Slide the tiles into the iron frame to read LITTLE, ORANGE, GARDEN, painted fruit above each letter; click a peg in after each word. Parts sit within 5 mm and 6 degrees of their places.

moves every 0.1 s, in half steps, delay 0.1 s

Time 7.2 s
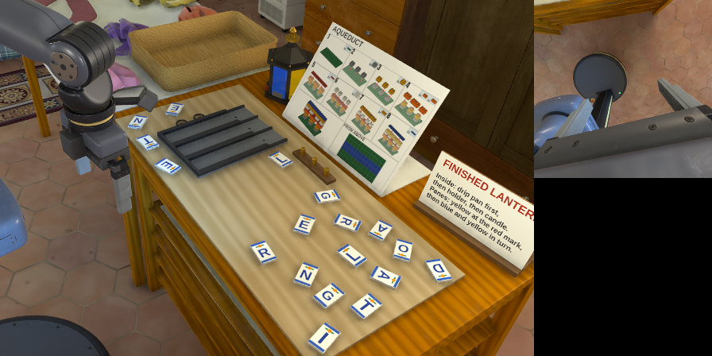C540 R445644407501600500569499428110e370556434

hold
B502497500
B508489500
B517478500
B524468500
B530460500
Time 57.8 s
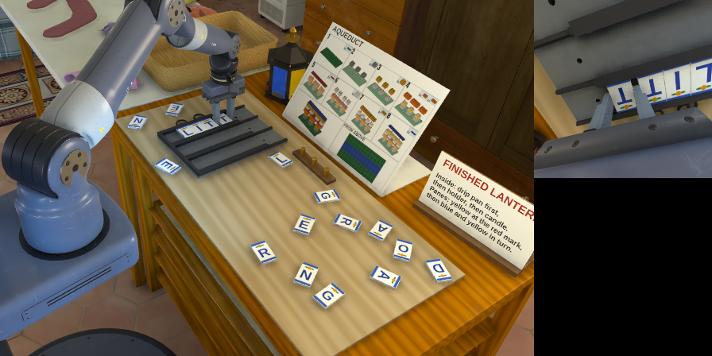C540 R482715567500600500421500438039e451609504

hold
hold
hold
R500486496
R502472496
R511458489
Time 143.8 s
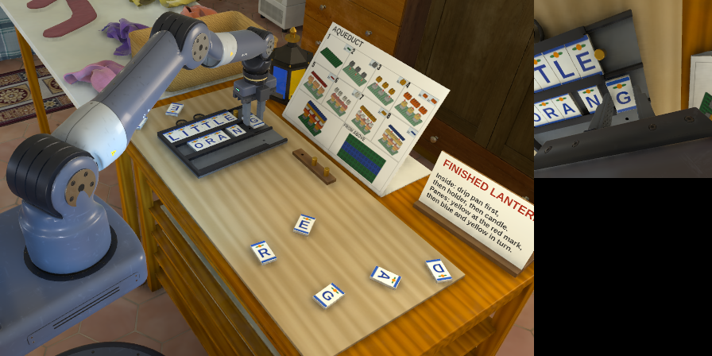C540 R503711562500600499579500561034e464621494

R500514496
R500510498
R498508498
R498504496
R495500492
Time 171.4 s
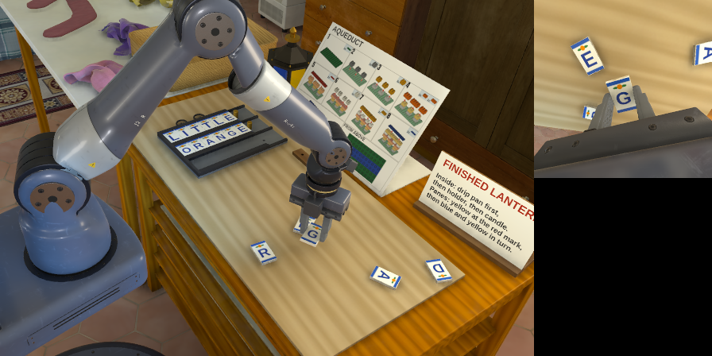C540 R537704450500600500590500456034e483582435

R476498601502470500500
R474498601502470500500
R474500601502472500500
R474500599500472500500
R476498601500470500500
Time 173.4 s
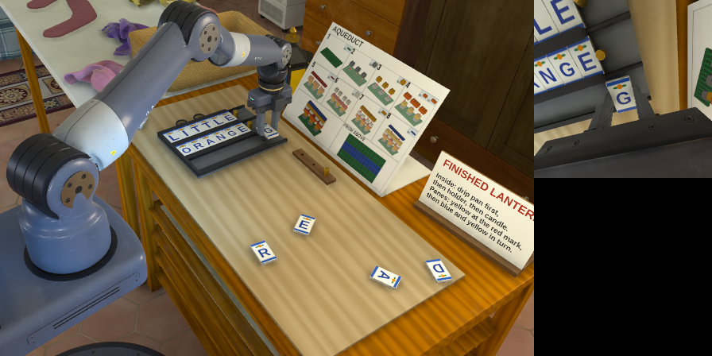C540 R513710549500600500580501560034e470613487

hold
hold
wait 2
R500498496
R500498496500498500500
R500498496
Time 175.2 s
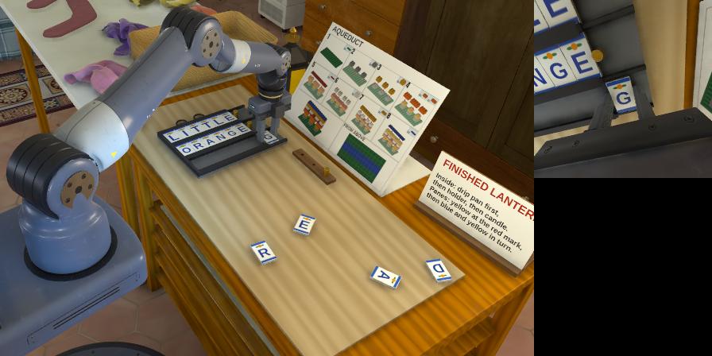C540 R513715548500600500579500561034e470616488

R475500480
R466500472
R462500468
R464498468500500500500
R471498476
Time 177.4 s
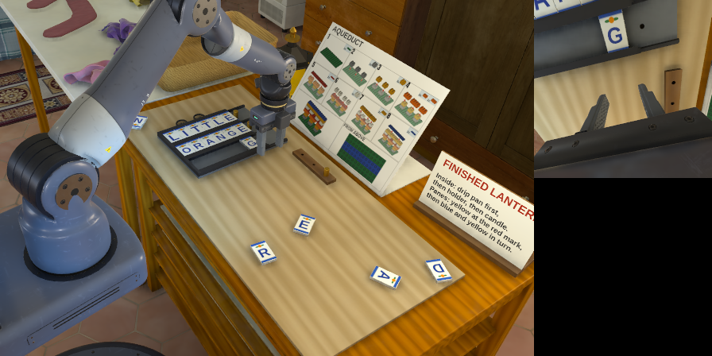C540 R516704519500600500574500567051e471593471

R560498408500492500500
R560498408500492500500
R558498409500492500500
R560498410500492500500
R560500410498492500500
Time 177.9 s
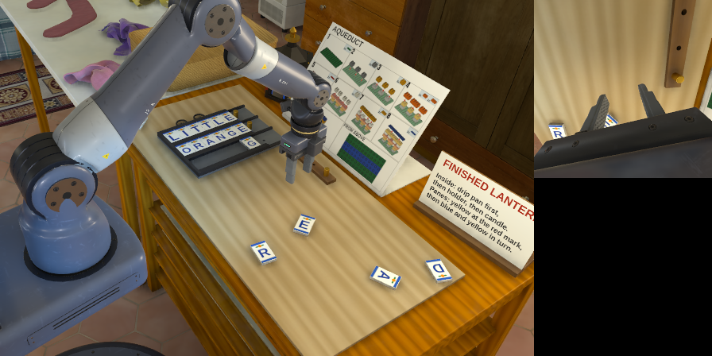C540 R533704494500600501568500573051e480590458

R562500408498490500500
R560498410500490498500
R558498409500492498500
R560498410500492500500
R562500410500492500500
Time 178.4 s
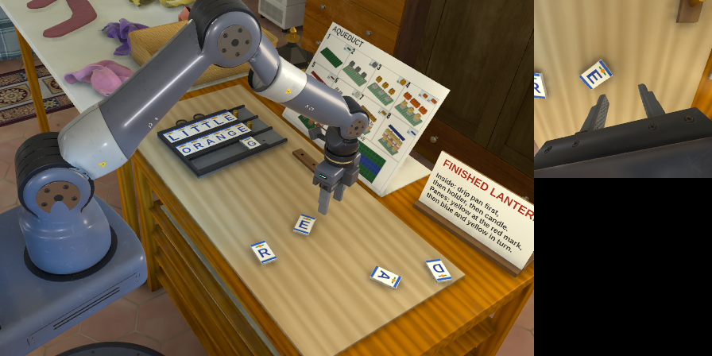C540 R550704469500600500562500579051e489592445

R560500410500492500500
R558498409500492500500
R558500411500492500500
R557504415500492498500
R549514429498492498500
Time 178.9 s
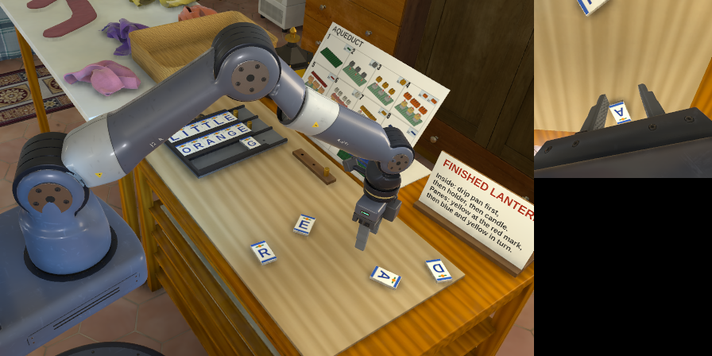C540 R567704444499600501555500583051e498599431

R536524444498492500500
R520526465500492500500
R509522485
R502514496500498498500
R500508500
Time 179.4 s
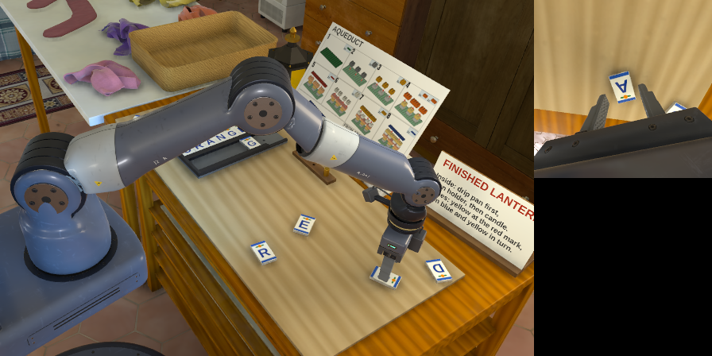C540 R576710431499600500549500587051e504609425

hold
hold
hold
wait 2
R496498502
hold
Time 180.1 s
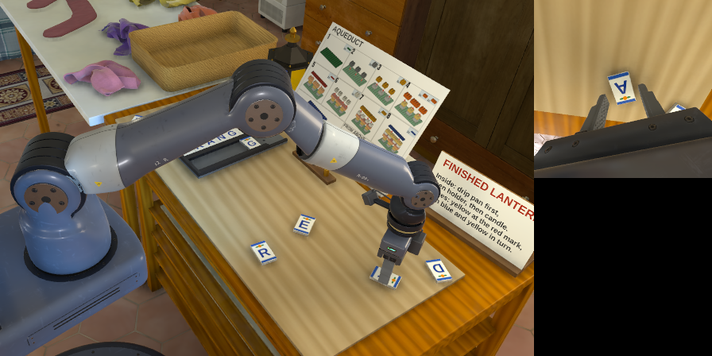C540 R576711431500600500549500587051e504609425

hold
hold
R498508500500502500500
R496520500500504500500
R496524500
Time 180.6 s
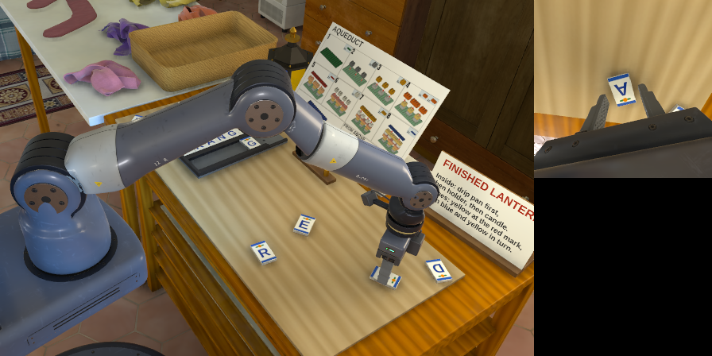C540 R576713431500600500550500587051e504609425

R498520500500502500489
R498512498
R498504498
hold
R498500500500500500460
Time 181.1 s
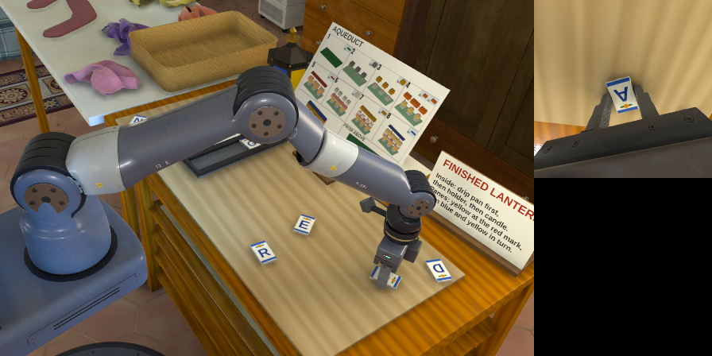C540 R576717431500600500551500586040e505612425

hold
hold
R498498500
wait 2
R498486500
R498474502500502500500
R496458508500516500500
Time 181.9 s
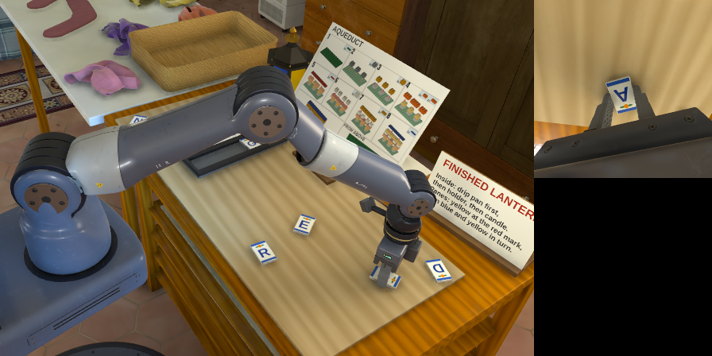C540 R576716431500600500551500586034e505612425

R489448517500532500500
R473450542498550498500
R460464570498564500500
R453480585500568500500
R450494587500570500500
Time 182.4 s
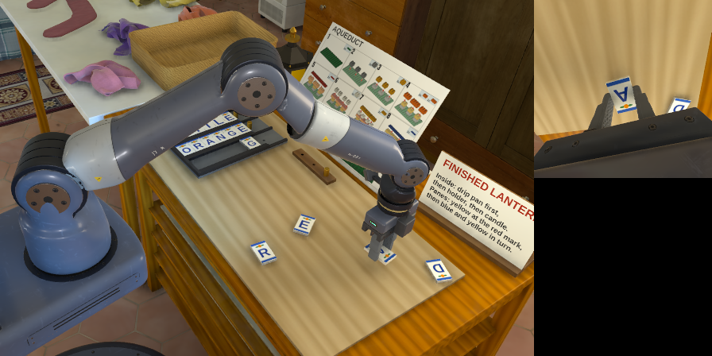C540 R571705440500600500579500562034e499602430

R448498589500572500500
R450498591500570500500
R450498589500570500500
R450498589500570500500
R450498591500572500500
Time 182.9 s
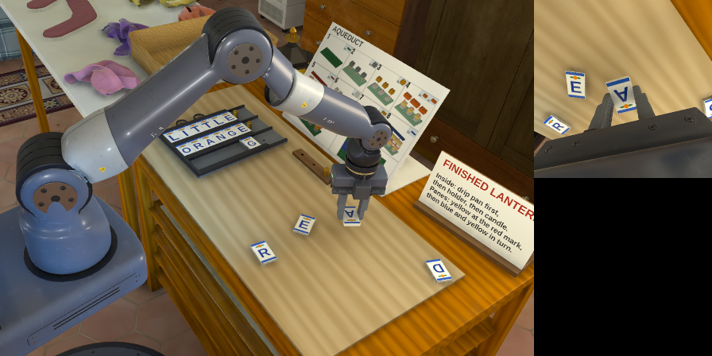C540 R557704465500600500600500500034e493596443

R450498589500570500500
R448500591500570500500
R450498589500570498500
R450498589500572498500
R450498589502572500500
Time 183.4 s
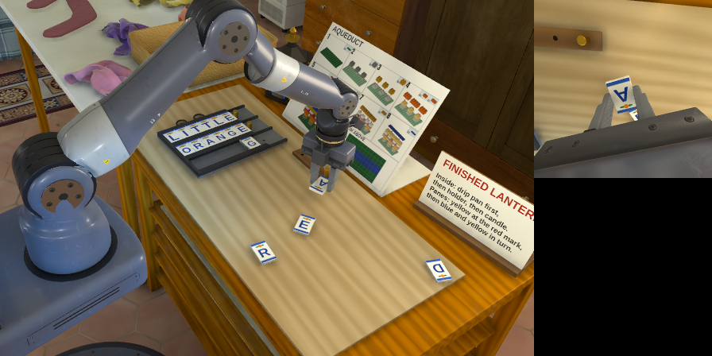C540 R544704491500600499578500438034e485595456

R450500589502570500500
R450498589500570500500
R450498589500572500500
R452498589500572498500
R452498589500570498500
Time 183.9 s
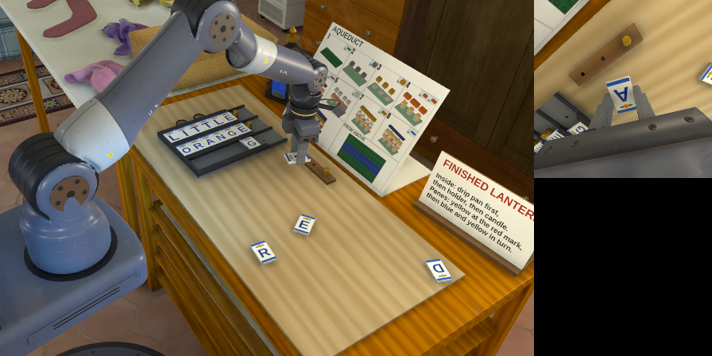C540 R530704516500600500522500402034e478598470

R450498591502570500500
R453502585502570500500
R455504583500572498500
R462512570500572498500
R471520550502568500500
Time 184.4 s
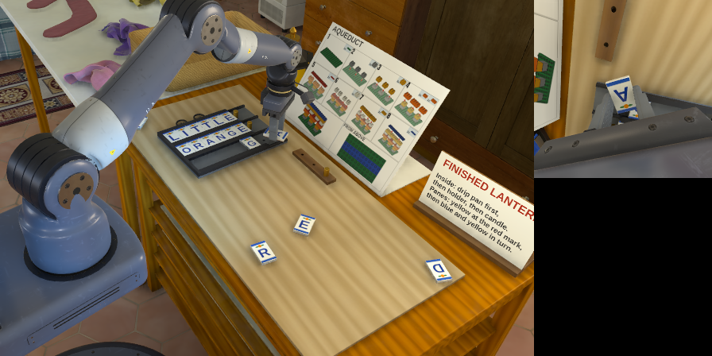C540 R517705541500600500457500410034e471607482

R484524527502556500500
R493520512500540500500
R498512502500522500500
hold
R500500498
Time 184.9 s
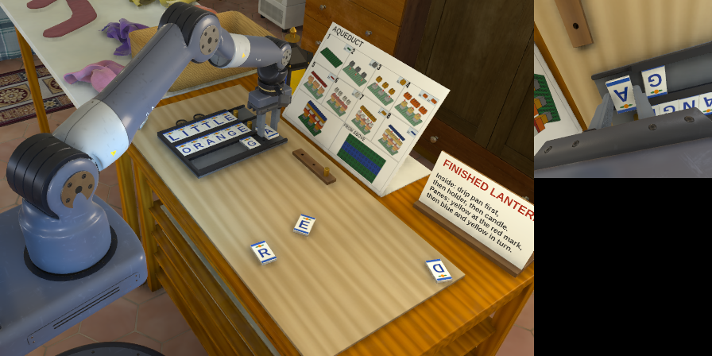C540 R513710549500600500421499438034e470614487

hold
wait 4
R500498496
hold
R500498496
hold
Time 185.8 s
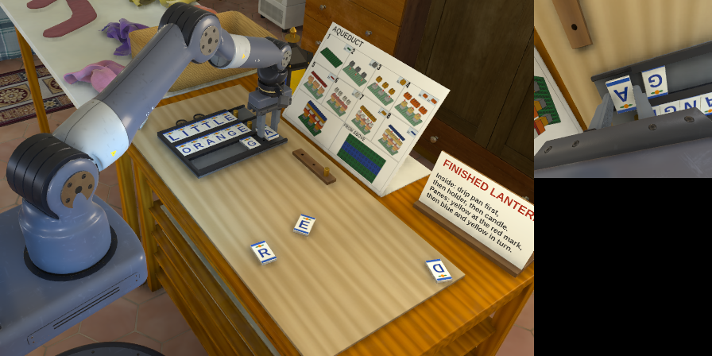C540 R513711549500600500421500438034e470614487

hold
R500506498500502500500
R500512498
R500514498
R500510498
R500508498
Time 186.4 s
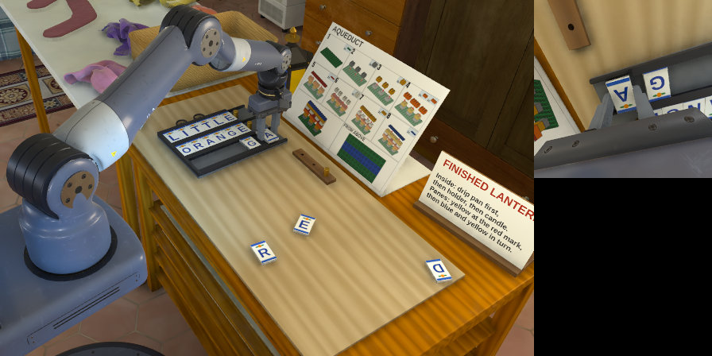C540 R513714549500600500421499439034e470615488

R498504498
R494502494
R487498489
R475498480
R466498472
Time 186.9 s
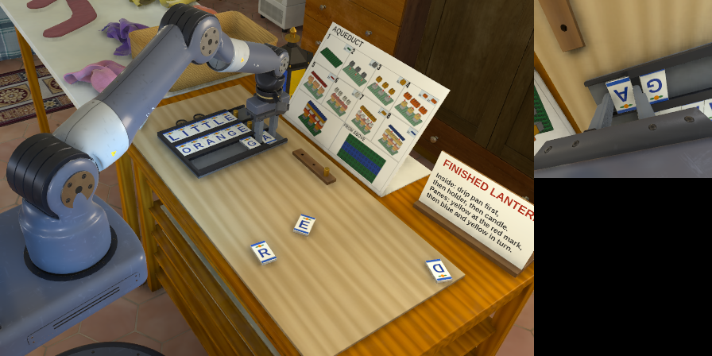C540 R511715547500600500421500439034e470614488

R462498468
R464498470
R473498478
R483498485500500500510
R493498492500500500507
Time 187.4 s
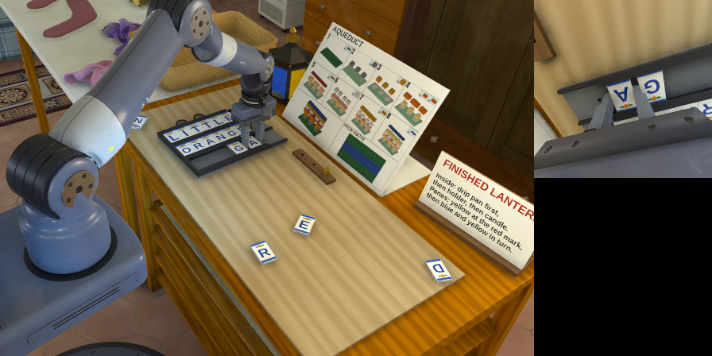C540 R503715541500600500421500439034e466605485

hold
hold
hold
hold
R500486498
R500472496
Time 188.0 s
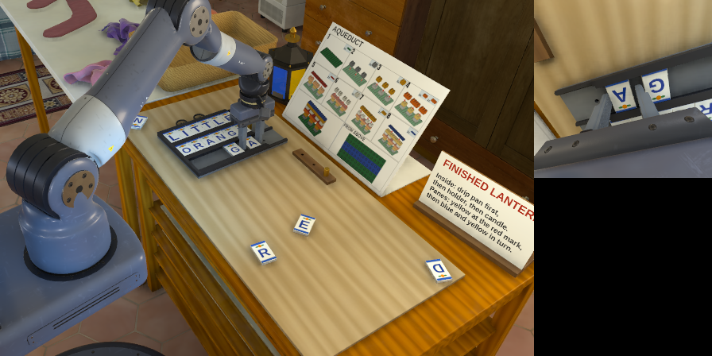C540 R502714540500600500421500439041e465604485

R501460484502502500500
R504454466500504500510
R506462434500504500500
R508478404500504500500
R511490390500504500500
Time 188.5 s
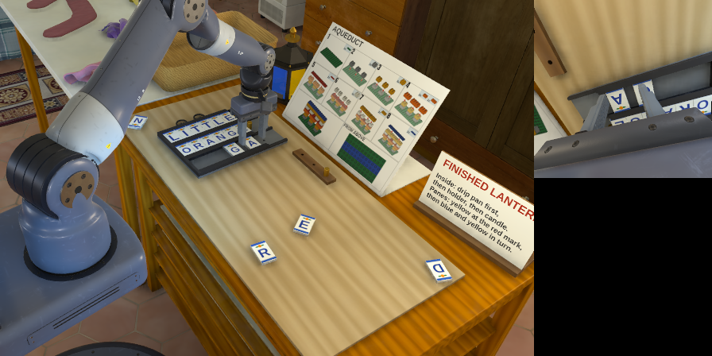C540 R503705530500600500419500441051e464594478

R511494388500504500500
R511498392500504500500
R511498390500504500500
R511498388498504500500
R511498388498504500500
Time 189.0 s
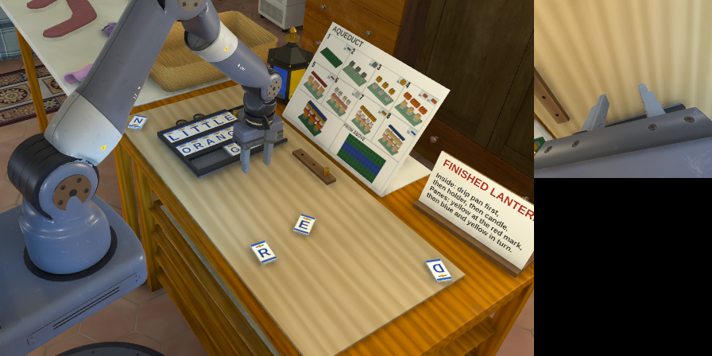C540 R506704499500600501417501444051e466582463

R509500392500504500500
R509500388500504500500
R511498390500504500500
R511498388498506500500
R511500392498506500500
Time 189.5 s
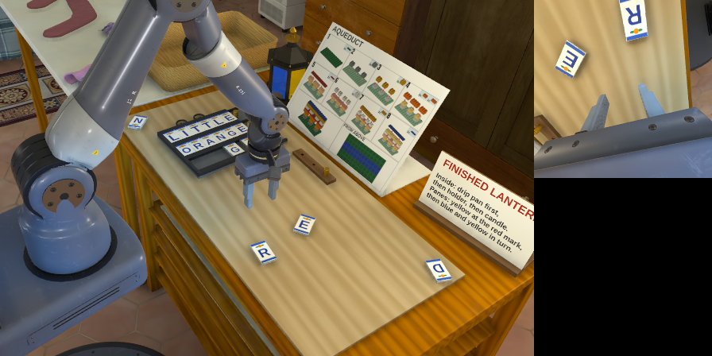C540 R510704469500600501415501448051e469575447

R511504394
R510514412500504500500
R506526432500504500500
R503528460498504500500
R501524482
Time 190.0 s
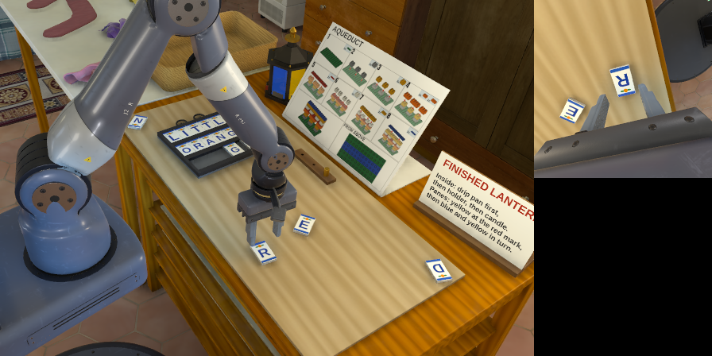C540 R512708446500600501413500452051e474574434

R500516494
R500508498
R500502500
hold
hold
hold
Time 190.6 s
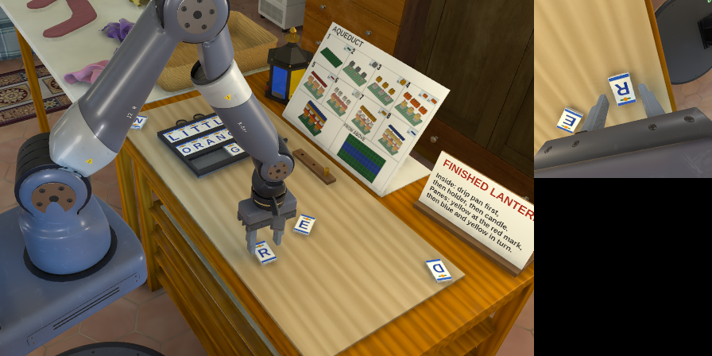C540 R512712444500600500412500452051e477577434

hold
hold
R498500502
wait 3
R500510498500502500500
R500520498500504500500
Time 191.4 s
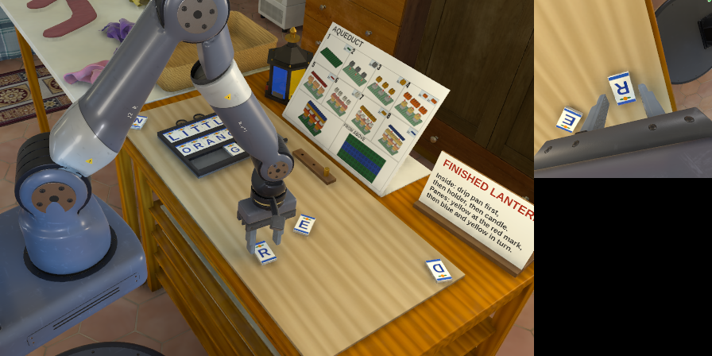C540 R512712445500600500412500452051e477577434

R500524498
R500520500502502500489
R500512500
R500506498500500500500
hold
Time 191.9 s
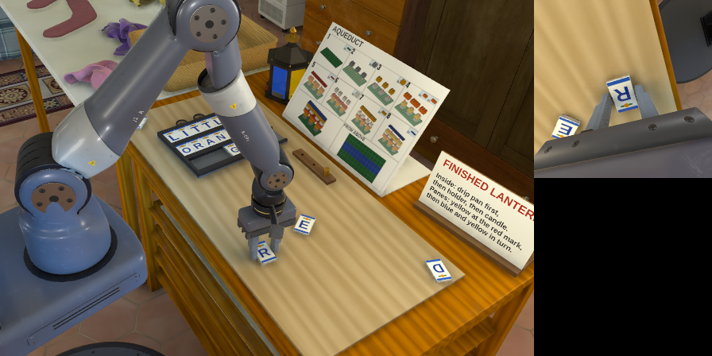C540 R512717444500600500411500454040e481580435

hold
R498498500500500500460
hold
hold
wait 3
R500488500
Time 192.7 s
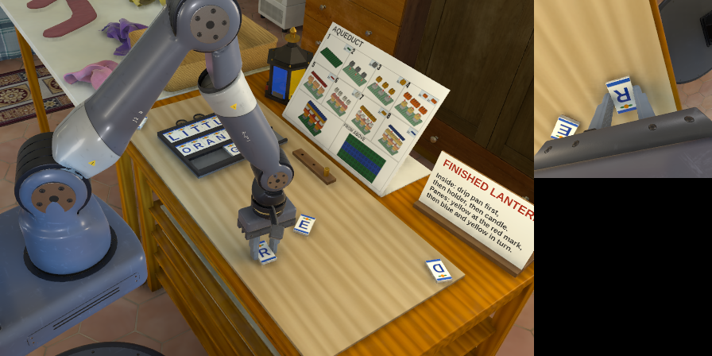C540 R512717444500600500411500454034e481580435

R500474502
R497458508500498500500
R499446520
R501454552500496500500
R501466584500496500500
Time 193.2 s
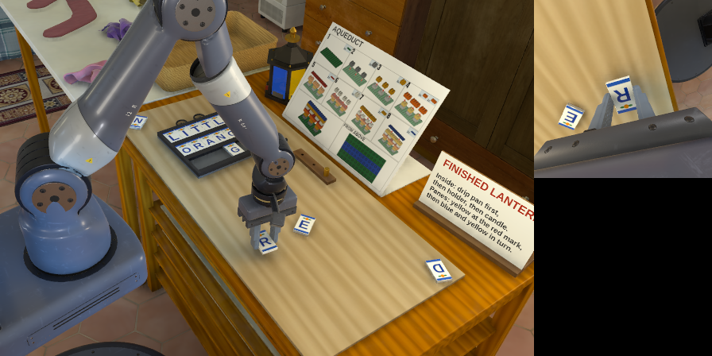C540 R512710446500600500412500453034e475575435

R500484600500496500500
R499494604500496500500
R501500606500494500500
R501498606
R501500606502496500500
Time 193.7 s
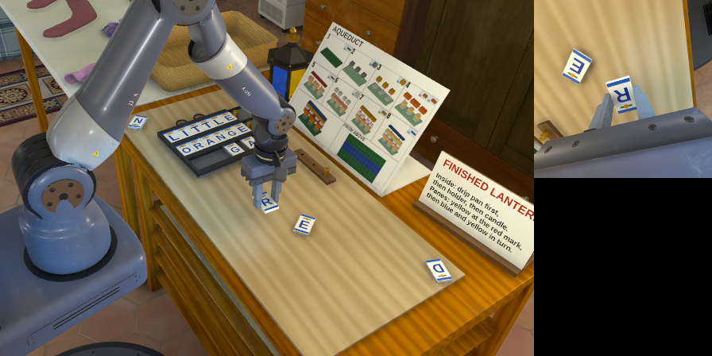C540 R513704474500600499414500449034e471577448

R501500606502494500500
R501498604
R499498606502496500500
R499500604502494500500
R501500606
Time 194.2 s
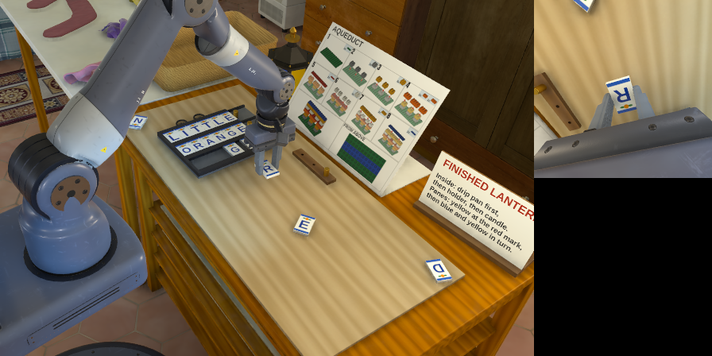C540 R513704503500600500416500446034e470585463

R501498606500496498500
R501498604500494498500
R501500604
R502504598502496500500
R499512586502494500500
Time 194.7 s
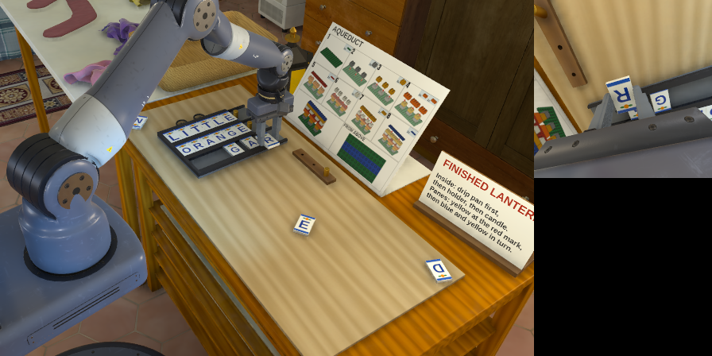C540 R513704533500600499418500442034e469599478

R500520564
R502524536502498500500
R501522516502496500500
R500512504
R500504500
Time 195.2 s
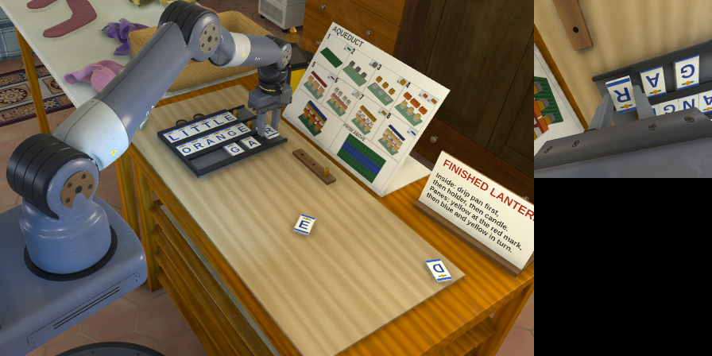C540 R513710549500600500421500439034e470613487

R500500498
hold
hold
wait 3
R500496496
hold
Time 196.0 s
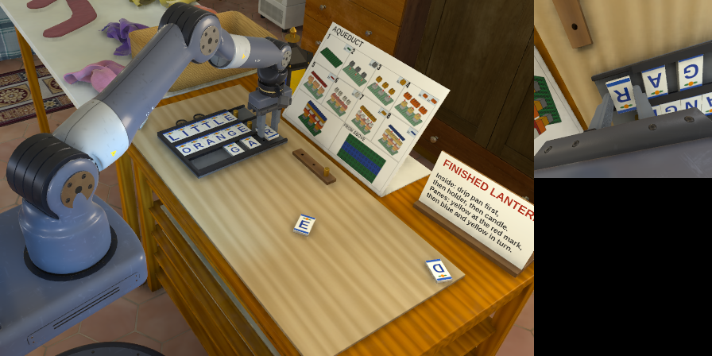C540 R513711549500600500421500439034e470614487

hold
hold
R498506498
R498514496
R500516496
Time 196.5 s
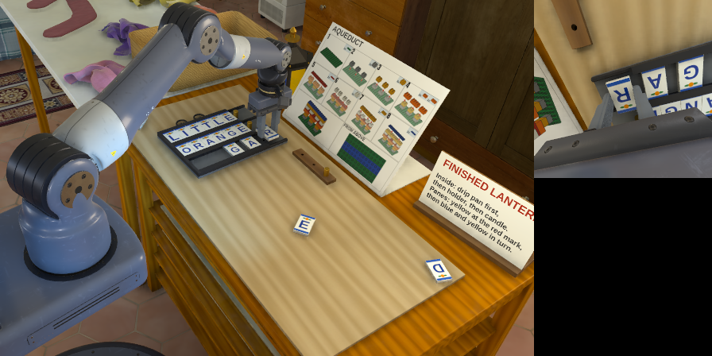C540 R513711549500600500421500439034e470614487

R500512498
R500506498
R498504498
R494502494
R487500487
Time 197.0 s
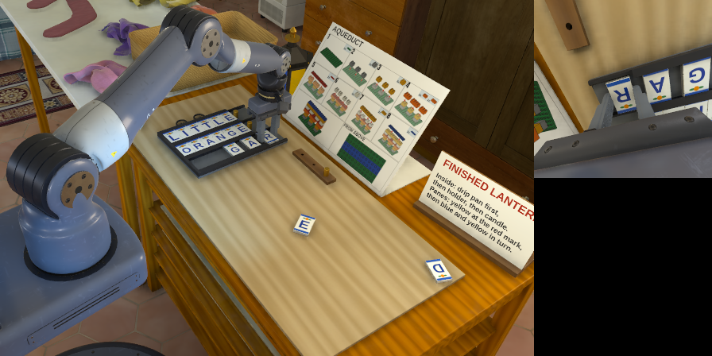C540 R513715548500600500421500439034e470615488

R475498478
R466498472
R462498470
R464498470
R473498476
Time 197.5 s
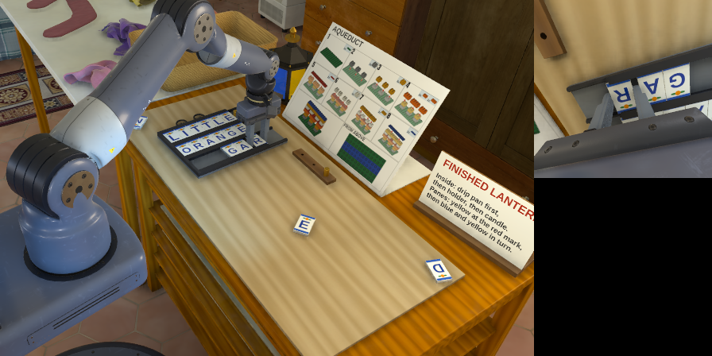C540 R505715542500600500421500439034e467607486

R483498485500500500510
R492498494500500500507
hold
hold
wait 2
R500486498
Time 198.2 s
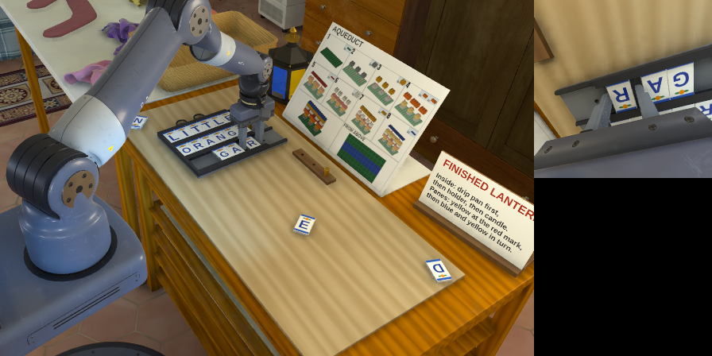C540 R502715540500600500421500439041e465603485

R502474496
R511460489500502500500
R524452475500506500510
R547460455500508500500
R568478436500510500500
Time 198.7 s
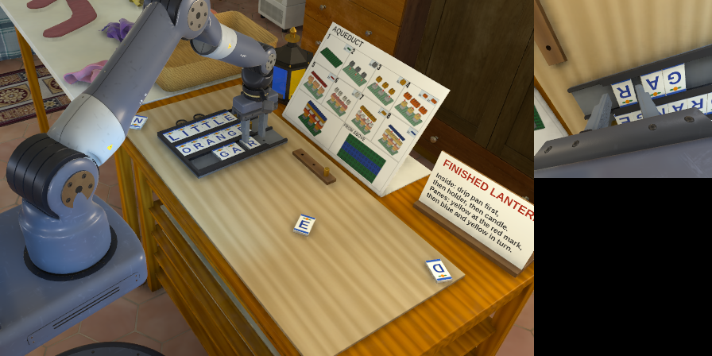C540 R505707538500600500420501440046e465599481

R579492427500510500500
R581496425500510500500
R579498427500510500500
R581498425500512500500
R581498425500512500500
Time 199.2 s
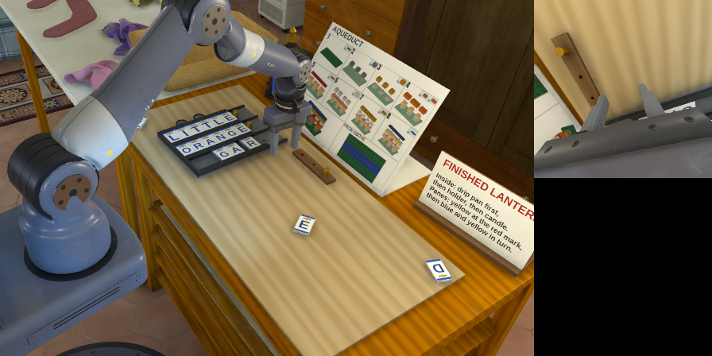C540 R526704519500600500414500448051e476597471

R581498427498510500500
R579500427498510500500
R579500427500510500500
R581498425500510500500
R579498429500510498500
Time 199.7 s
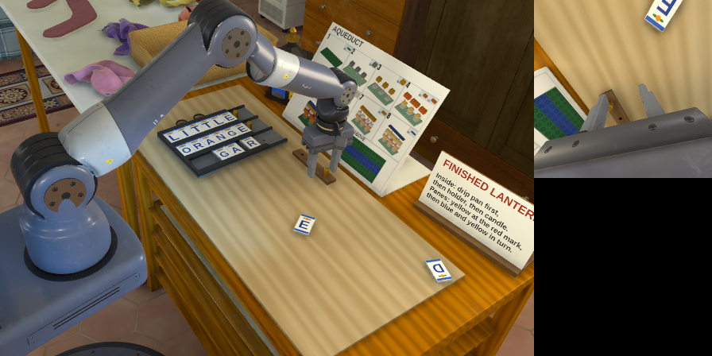C540 R548704498499600500410499457051e488601460

R581500427500512498500
R579500427500512500500
R581500427500510500500
R579498431500510498500
R566498438500510498500
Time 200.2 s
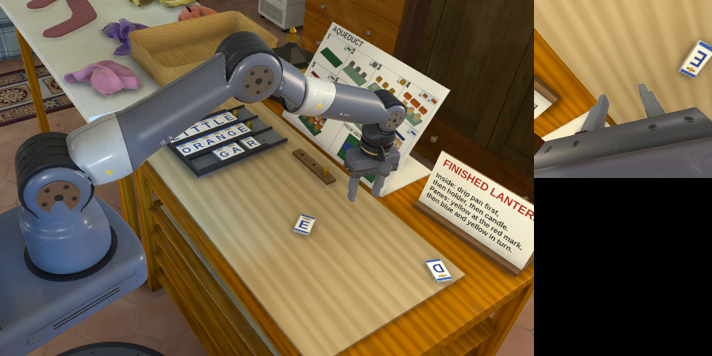C540 R571704478499600500406500467051e499612449

R553498449500510500500
R538498464498508500500
R523500477498506498500
R513498487500504498500
R504498494
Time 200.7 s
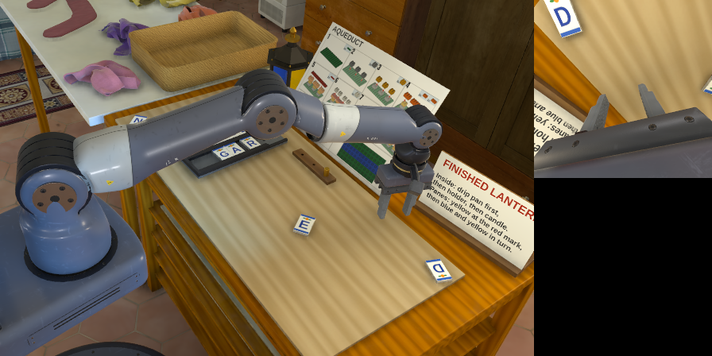C540 R584704466500600500403500475051e506624443

hold
hold
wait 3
R496498502
hold
R498498500
